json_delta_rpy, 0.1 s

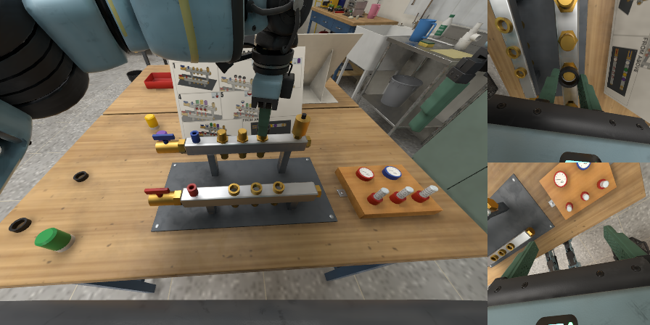R 402 -328 260, 0 1 -100, -29 -96 -1, 110. L 526 -48 177, -1 1 -100, 98 -22 -1, 32. Base. Head 0 49. Camera 209 0 407, 66 0 -75, 0 -100 0

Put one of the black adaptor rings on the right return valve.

{"left": {"position": {"x": -0.1, "y": -0.1, "z": -4.9}, "grip": 0.00}}
